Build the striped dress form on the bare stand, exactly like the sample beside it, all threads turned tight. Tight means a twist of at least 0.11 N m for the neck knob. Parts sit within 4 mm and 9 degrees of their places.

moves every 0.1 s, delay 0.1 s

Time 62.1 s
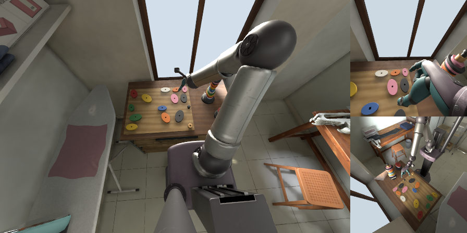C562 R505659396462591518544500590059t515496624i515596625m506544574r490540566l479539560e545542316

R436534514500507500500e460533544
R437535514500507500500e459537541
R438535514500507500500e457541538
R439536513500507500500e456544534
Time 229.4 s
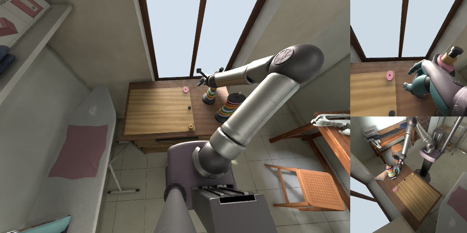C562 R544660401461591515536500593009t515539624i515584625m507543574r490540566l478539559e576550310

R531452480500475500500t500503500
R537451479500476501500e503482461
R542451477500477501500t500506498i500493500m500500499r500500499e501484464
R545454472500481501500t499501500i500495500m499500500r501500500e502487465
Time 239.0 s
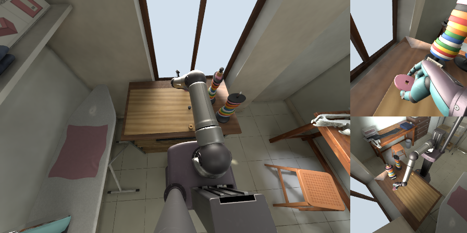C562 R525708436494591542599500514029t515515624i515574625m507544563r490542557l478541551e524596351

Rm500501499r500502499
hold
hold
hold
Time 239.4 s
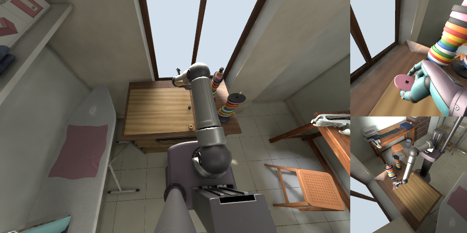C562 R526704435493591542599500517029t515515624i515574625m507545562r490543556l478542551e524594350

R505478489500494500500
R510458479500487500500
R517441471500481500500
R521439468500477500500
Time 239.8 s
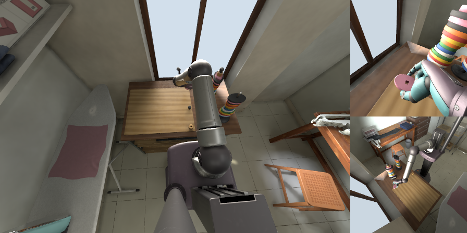C563 R527699432491591541597500523029t515515624i515574625m507545562r490543556l478542551e526586348

R524442469500476500500
R526446471499475500500
R528450473499475500500
R529452474499475500500
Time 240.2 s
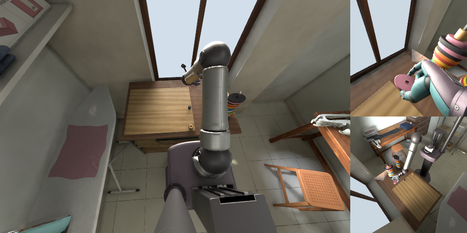C562 R534678422479591537586499551029t515515624i515574625m507545562r490543556l478542551e535559334

R529454475500475501500
R528456475500475501500
R524457474500475500500
R519457474499475500500
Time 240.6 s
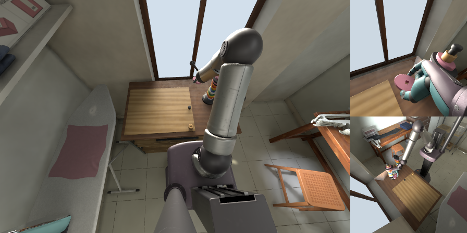C562 R542664415470590530571500571029t515515624i515574625m507545562r490543556l478542551e545549324

R512457473500475500500
R504458473500475500500
R495461472500476500500t500519497
R487464472500477500500
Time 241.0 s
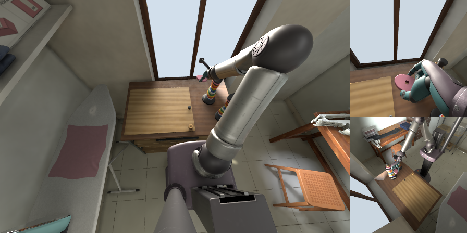C562 R546649405463591519545500589029t515515624i515574625m507545562r490543556l478542551e559539305

R488470472500480500500
R496476472500483501500
R516482470500484501500
R535486467500485501500e526500468
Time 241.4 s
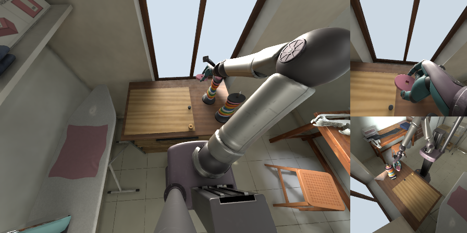C562 R543639395459591510524500597029t514515624i515574625m507545562r490543556l478542551e565536294

R552491466500487500500
R560495467500488501500
R564498469500490501500
R566499471500491501500
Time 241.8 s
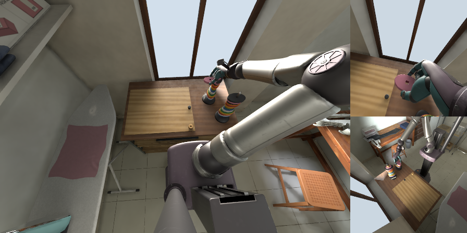C562 R559636385458591504509500600029t514515624i515574625m507545562r490543556l478542551e574537285

R567501471500492500500
R567501472500493500500
R567502473500494500500
R565503475500494500500
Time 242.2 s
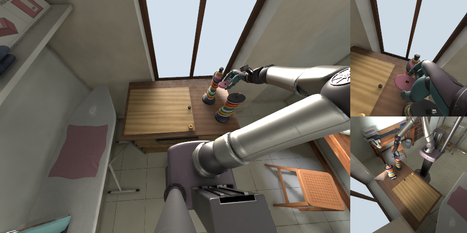C562 R578636377458591501501500600029t514515624i515574625m507545562r490543556l478542551e580540280

R557503479500495500500
R545502483500496500500
R528501489
hold
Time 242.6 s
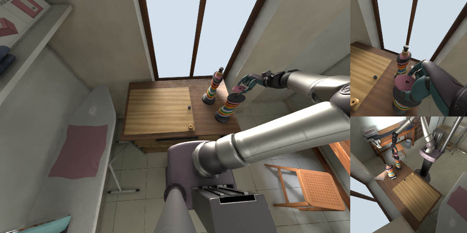C562 R598637369457590498495500600029t514515624i515574625m507545562r490543556l478542551e588545278

hold
hold
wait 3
R497499499
hold
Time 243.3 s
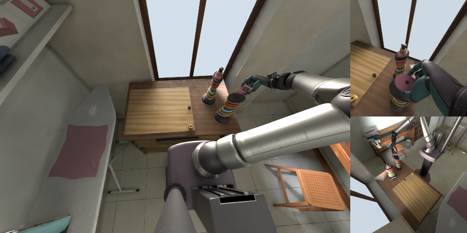C562 R602638368458591498494500600029t514515624i515574625m507545562r490543556l478542551e589546278

Rt502519497
hold
hold
R498505501
R498511501500500501500
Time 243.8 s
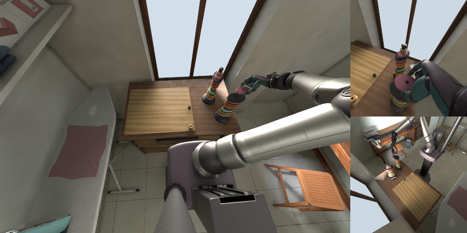C562 R601638368458591498494500600029t514515624i515574625m507545562r490543556l478542551e589546278

R498518501
R499522500
R499526500
R499529499
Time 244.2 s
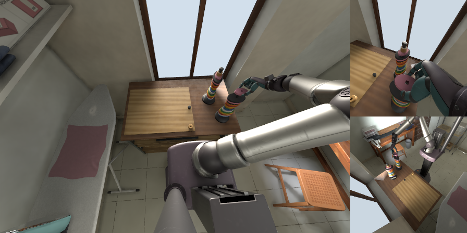C562 R601644369457590498494500600029t514515624i515574625m507545562r490543556l478542551e593550279

R499528499
R499524499
R499515499
hold
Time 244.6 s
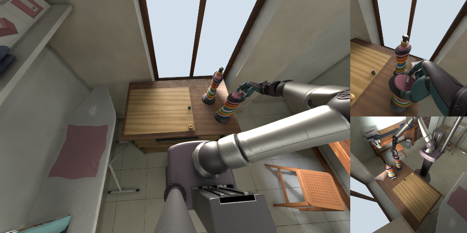C562 R601652369457590497494500600029t515515624i515574625m507545562r490543556l478542551e596553280

hold
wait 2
Rt501510499i501491499
R499498499t499500500i500499500
R500487498t500498500i500502500
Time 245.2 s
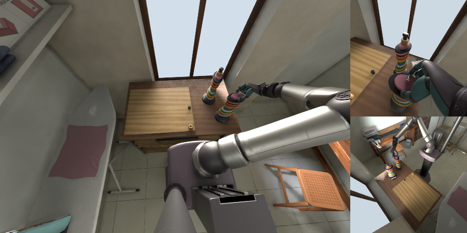C562 R601654369457590498494500600030t515515624i515574625m507545562r490543556l478542551e597554280

R499475496500499500500t500496500i500504500
R490465491500497500500t500494500i500508500m500499503r500499502l500499501
R478464486500496500500t500496500i500507500m500499506r500496504l501498505
R462474482500494500500t500499500i500504500r500499505l500499504
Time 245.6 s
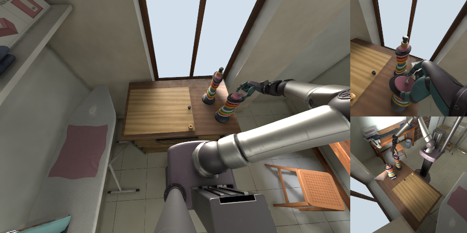C562 R599646367457590497492500600038t514510625i515581625m507544564r490543557l478541551e592549278

R451486480500494500500t501501500m500500506r500499503l501498504
R444504480500493500500m500500506r500501504l500499504
R443519481500494500500l501499504
R445532481500494500500m500500503r500501503l500501503
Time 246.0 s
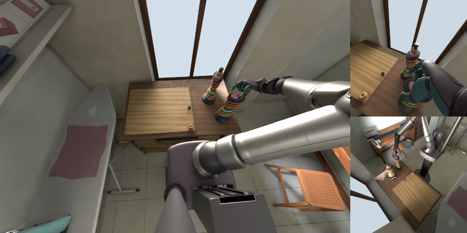C562 R584643361457590494485500599039t515510625i515583625m507544572r490541562l478539557e586543274

R449540482500494500500r500500502l501500502
R452544482500494500500l500500501
R454547483500495499500r500499501
R455548483500495499500r500499501
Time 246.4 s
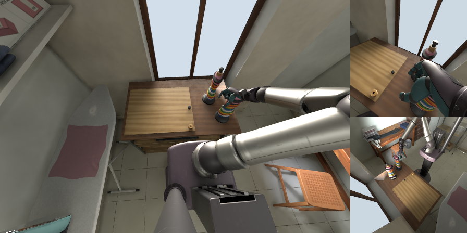C562 R568656355458590491479500598039t515510625i515583625m507544574r490541565l479539559e591547275

R456549484500496499500
R457551484500496500500
R458552485500496500500
R459553485500496500500
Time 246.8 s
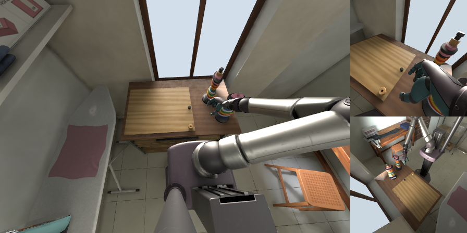C562 R555670351459591489475500597039t515510625i515583625m507544574r490541566l478539560e599556278

R461553485500496500500
R462554485500496499500
R464555486500496499500
R467557487
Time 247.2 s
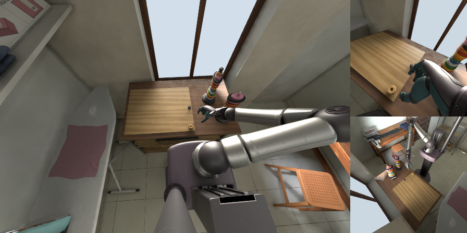C562 R540691345459590487469500595039t515510625i515583625m507544574r490541566l478539560e614583284

R471556489500498500500
R478550491500498500500
R486539494
R493525497
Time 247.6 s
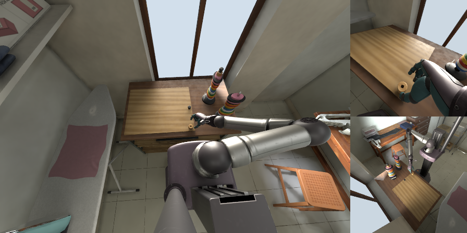C562 R531709342460590485467500594039t515510625i515583625m507544574r490541566l478539560e619607287

R497512499
hold
hold
hold
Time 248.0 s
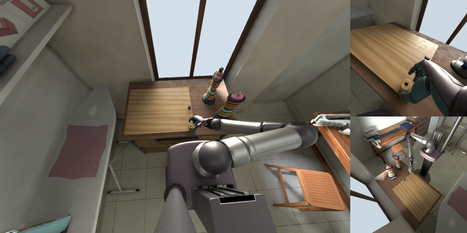C562 R530713342460590485466500594039t515510625i515583625m507544574r490541566l478539560e619610287

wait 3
R501499499
hold
hold
R500500500
hold
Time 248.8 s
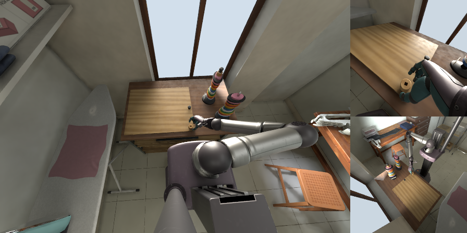C562 R531713342460591485466500594039t515510625i515583625m507544574r490541566l478539560e619610287

hold
R499510500t500504500i500495500
R499520501500501500500
R499523501t500504500i500495500
R499517500t500504500i500495500
